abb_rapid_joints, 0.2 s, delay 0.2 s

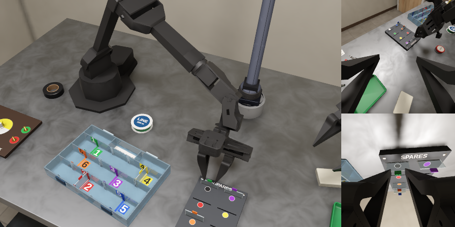R joints 69 30 86 -33 61 92, 324 -42 49, 48 -6 -87, 13 99 0, 25. L joints 50 -25 139 14 17 164, 282 189 173, 44 -62 -64, -81 -58 0, 66. Camera 796 23 728, -67 -23 -70, -31 95 -1
T_ROB_R: MoveAbsJ [69.4,29.8,86.2,-32.6,60.9,92.2], vmax, fine, tool0;
T_ROB_R: g_MoveTo 24.9;
T_ROB_L: MoveAbsJ [49.5,-25.0,138.7,13.6,16.7,163.9], vmax, fine, tool0;
T_ROB_L: g_MoveTo 66.0;

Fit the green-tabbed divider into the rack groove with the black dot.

T_ROB_R: MoveAbsJ [65.9,30.2,82.8,-22.8,62.6,82.9], vmax, fine, tool0;
